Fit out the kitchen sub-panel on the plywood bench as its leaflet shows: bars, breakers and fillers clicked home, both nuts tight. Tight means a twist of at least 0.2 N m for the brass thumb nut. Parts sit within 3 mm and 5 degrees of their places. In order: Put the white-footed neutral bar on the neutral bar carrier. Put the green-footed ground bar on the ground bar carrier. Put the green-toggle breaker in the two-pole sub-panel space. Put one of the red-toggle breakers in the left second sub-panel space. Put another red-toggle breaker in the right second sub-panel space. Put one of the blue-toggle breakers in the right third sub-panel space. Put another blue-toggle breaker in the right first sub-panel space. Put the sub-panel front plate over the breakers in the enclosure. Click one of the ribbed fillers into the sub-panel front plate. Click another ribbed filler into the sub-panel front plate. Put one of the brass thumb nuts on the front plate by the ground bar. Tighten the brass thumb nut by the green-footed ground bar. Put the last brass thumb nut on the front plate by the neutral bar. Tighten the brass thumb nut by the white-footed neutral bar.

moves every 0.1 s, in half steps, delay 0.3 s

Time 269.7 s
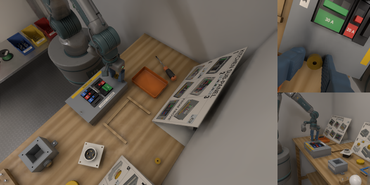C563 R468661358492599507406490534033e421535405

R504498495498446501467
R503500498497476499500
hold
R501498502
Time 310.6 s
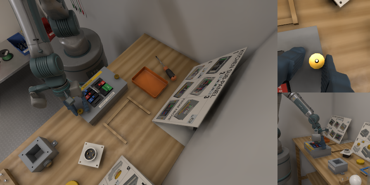C563 R431660308509595471408496461033e408536397

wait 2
R498494501501482502500
R499494498502460503500
R500496496504436503500
R505498493504420503500
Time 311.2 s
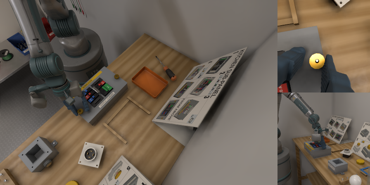C563 R431660308509595471408496460033e408535397

R508498493503408505500
R511498496501396506500
R515498498501386506500
R516498500498384505500
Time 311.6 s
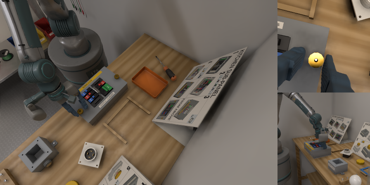C563 R432660307519596480438496422033e407537393

R515498503498384505500
R514498508497384506500
R513500511496384505500
R512500514495384503500
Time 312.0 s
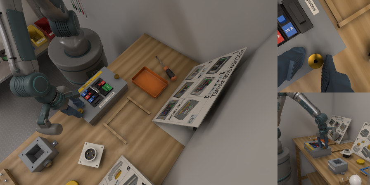C563 R435660306523597501525496403033e408541382

R508498514495384503500
R507498517494384501500
R503498519493386499500
R501498518495386498500
